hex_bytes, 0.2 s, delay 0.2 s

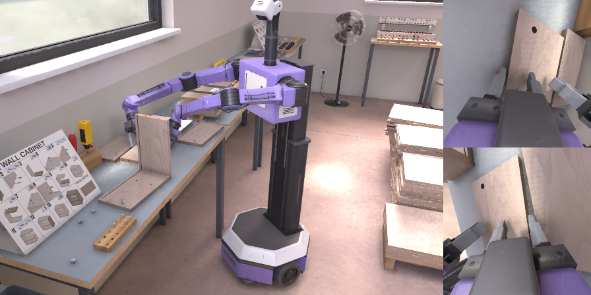R -419 824 1821, 21 82 -54, -85 42 31, 48. L -297 828 1774, -50 82 -29, -86 -42 30, 47. Base. Camera 1663, 0 42 91, 100 -1 0

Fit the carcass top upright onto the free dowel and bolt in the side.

80080080080080080087980080080080080080087E800800800
